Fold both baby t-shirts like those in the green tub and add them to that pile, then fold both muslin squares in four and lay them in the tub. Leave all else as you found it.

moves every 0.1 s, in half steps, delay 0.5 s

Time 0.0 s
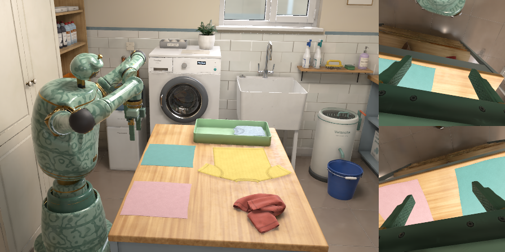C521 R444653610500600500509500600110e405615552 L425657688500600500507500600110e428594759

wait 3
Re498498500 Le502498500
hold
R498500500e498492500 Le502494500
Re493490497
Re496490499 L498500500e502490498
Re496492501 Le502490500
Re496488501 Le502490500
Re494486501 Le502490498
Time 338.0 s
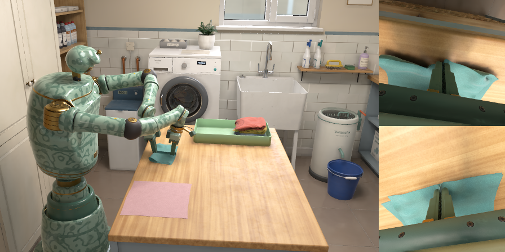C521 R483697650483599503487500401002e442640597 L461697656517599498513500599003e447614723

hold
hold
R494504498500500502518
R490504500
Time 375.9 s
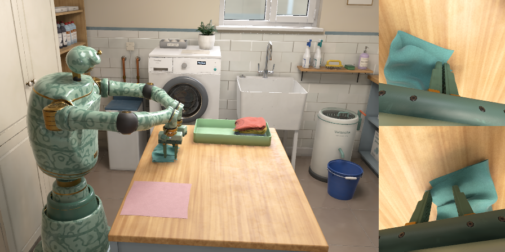C521 R482694637500600504400500506040e441626577 L486698667499600495595499468003e447635730

R500510500
R500506500
hold
hold
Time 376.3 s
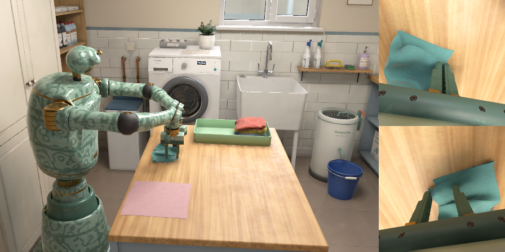C521 R483696637498600504400498501040e441628579 L486698667499600495595499468003e447635730

R498506500500500500495
hold
hold
hold
hold
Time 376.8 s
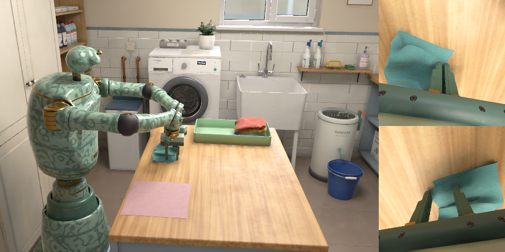C521 R483697637498600503400498501040e441629579 L486698667499600495595499468003e447636730

hold
R498506500500500500495
R496506500
hold
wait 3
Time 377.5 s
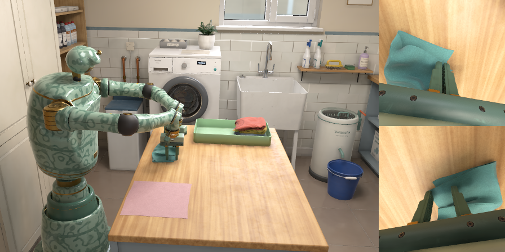C521 R483697637498600503400498501035e441629579 L486698667499600495595499468003e447636730

R496506500500500500490
R494506500500500500490
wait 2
R498506498500500502503
hold
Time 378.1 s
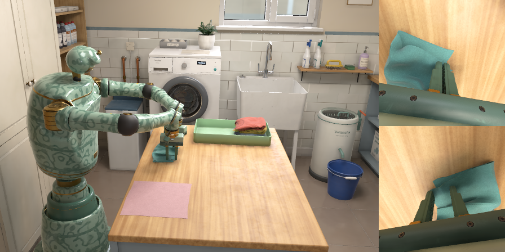C521 R483697637498600503400498501025e441628579 L486698667499600495595499468003e447636730

hold
R498504500500500500490
R496504500500500500490
hold
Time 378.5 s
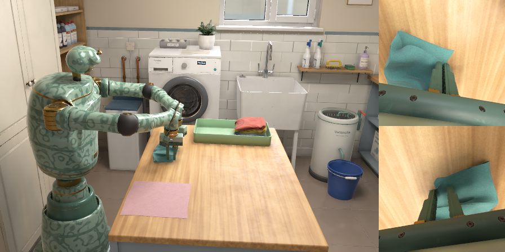C521 R482697637498600504400498501023e441628578 L486698667499600495595499468003e447636730

hold
hold
hold
R496502498500502500493
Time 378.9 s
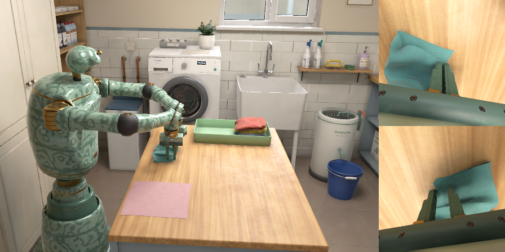C521 R482697637498600504400498500014e441628578 L486698667499600495595499468003e447636730

R496502498500502500493
hold
R500504500498500500495
hold
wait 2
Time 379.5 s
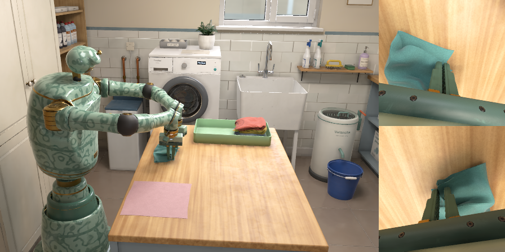C521 R481696637499600504400499501004e441628577 L486698667499600495595499468003e447636730

hold
R500498498 L500500502500498500500
R500490498 L500492504500496500500
R500482496502502500500 L498480506500494500500
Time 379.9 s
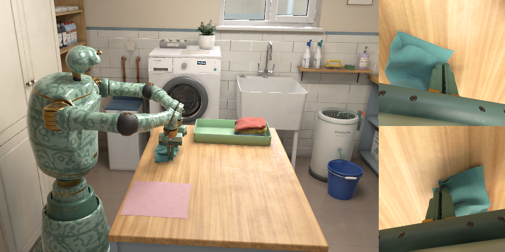C521 R481696637499600503400499501003e441628578 L486698667499600495595499468003e447636730

R498474494502504498500 L496470508498492500500
R498472494 L496468506498490500500
R500472494502502498500 L498472506500492500500
R500478496 L498478506500494500500
R498484498500502500500 L498482504500494500500
R500492498500502500500
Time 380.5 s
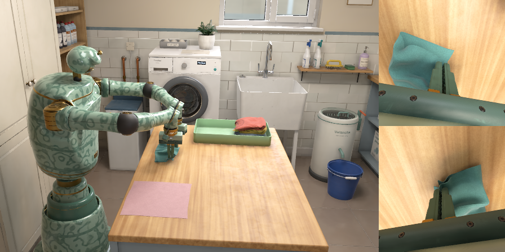C521 R481692636500600504400499503003e441626576 L486693669500600494596499473003e447633732

R500498500
hold
L498498500
R498498500 L498498502
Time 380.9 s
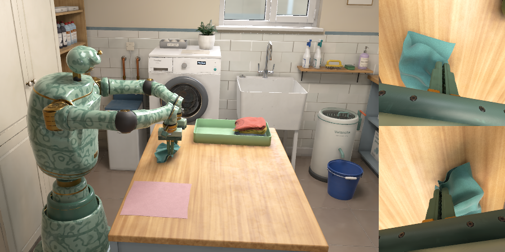C521 R482688636500600505400500504003e440623574 L485689670500600494598499478003e447630734

R498498498 L500498508502498500500
R500500496498500500500 L501500514502494502500
R500500496496502500500 L501500524504490502500
R498500496494502500500 L501500532504486500500
R498500496494502500500 L501500532504486500500
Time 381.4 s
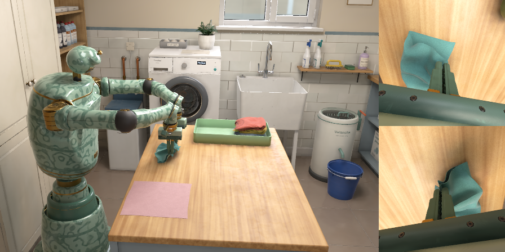C521 R482688636500600505400500504003e440623574 L485688670500600495598499478003e447629734

R498502496496502500500 L501502532506486500500
R498504496498502500500 L501504530504490500500
R500506496498502500500 L501506530502494500500
R500510496 L501510532
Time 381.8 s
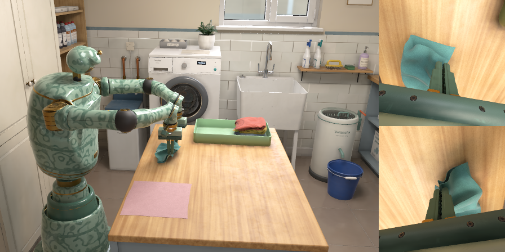C521 R482688635500600503400500505003e440622575 L486689674500600497599500484003e446629736

R500514496 L501514530
R502512496 L501512522
R502508498 L501508514
L500504508
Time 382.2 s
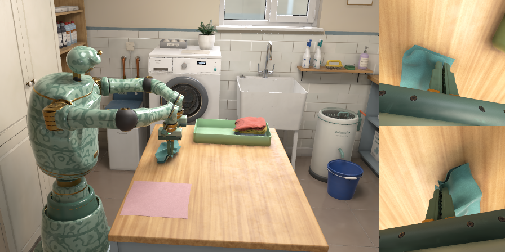C521 R482689634500600500400500507003e440622576 L486689681500600500600500493003e445628741

hold
R498500498 L498500502
hold
hold
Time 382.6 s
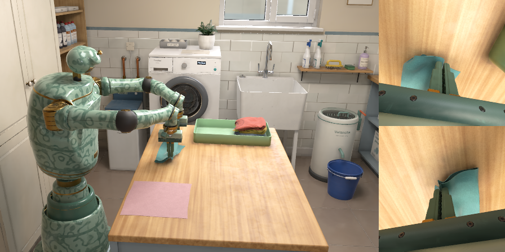C521 R482691633500600500400500507003e441624575 L487692687500600500600500493003e444630744

hold
R500506498 L500504502
R500512498 L500510502
R500516498 L500514500
R502516498 L500512500
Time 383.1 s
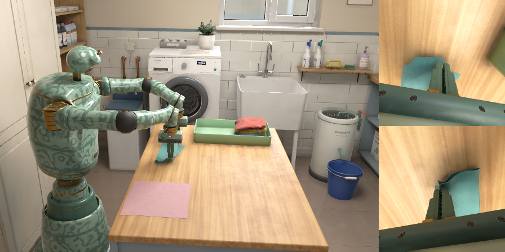C521 R482692633500600500400500507003e441624575 L487693687500600500600500493003e443630745

R502516498 L498512502
R500514500 L498512502
hold
R498506498
hold
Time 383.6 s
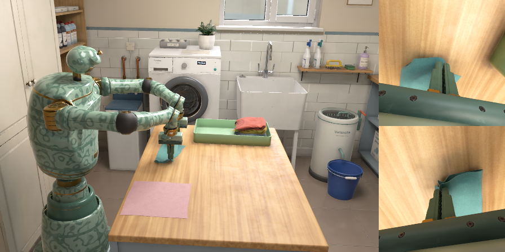C521 R482695633500600500400500507003e441626576 L487695687500600500600500493003e444632744

hold
R506506498498500500515 L508500502500500500516
R512506497 L514500501
R510504500 L510500498
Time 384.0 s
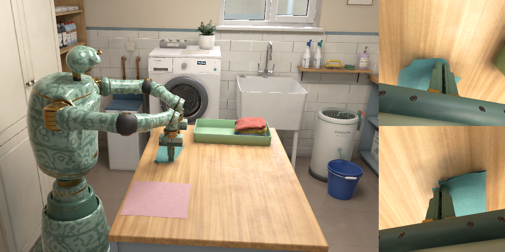C521 R482696633500600500400500507003e441627576 L487697687500600500600500493003e443633744

hold
L500498500
hold
hold
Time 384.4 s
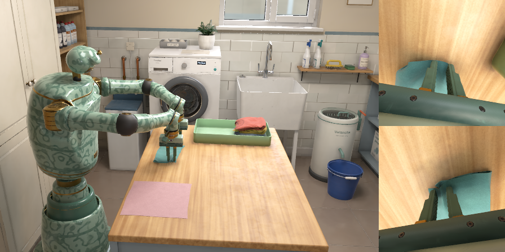C521 R484697633500600500400500507018e441628577 L488697687500600500600500493019e444633743

hold
R510502498500500500518 L508498498500500500516
R516502497 L514496497
R512502499 L510496498
hold
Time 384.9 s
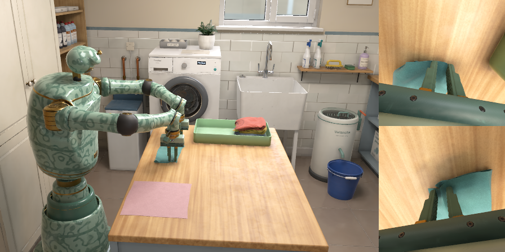C521 R484697633500600500400500507018e441628577 L489697687500600500600500493019e444633743

hold
hold
hold
hold
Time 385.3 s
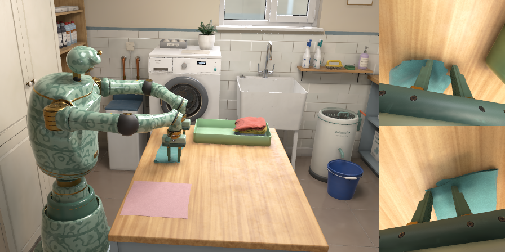C521 R487697632500600500400500507036e441628578 L491697687500600500600500493035e444633742

R500484500
R500468500500498500500
R500468500502488500500
R498480500500478500500
R500488502500474500500
R500490504500472500500
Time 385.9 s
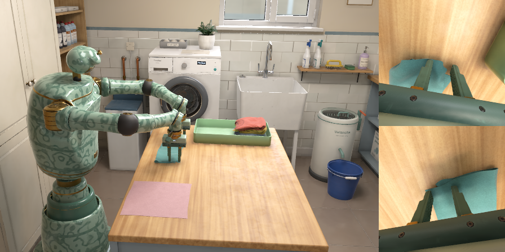C521 R487696632500600499400500507036e441627578 L491697687500600500600500493035e444633742

R500492502500470500500
R502494502500470500500e500498504
R504494502500470500500
R504494502500470498500
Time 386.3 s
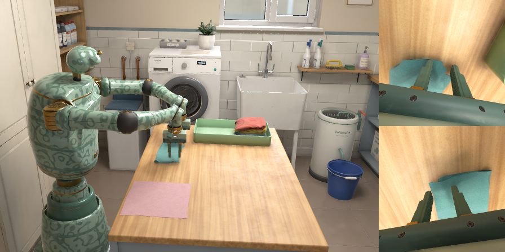C521 R487691633500600500400500493036e441626578 L491696687500600500600500493035e444633742

R502496502500472498500
R502498502500472500500
R502498502500470500500
R502496502500472500500
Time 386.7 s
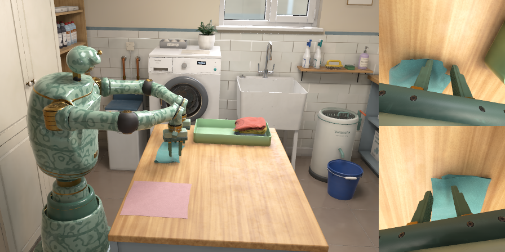C521 R488689633499600500405499470036e441626579 L491696687500600500600500493035e444633742

R502496502500472500500
R502498502500470500500
R502500502500470500500
R502500502500472498500
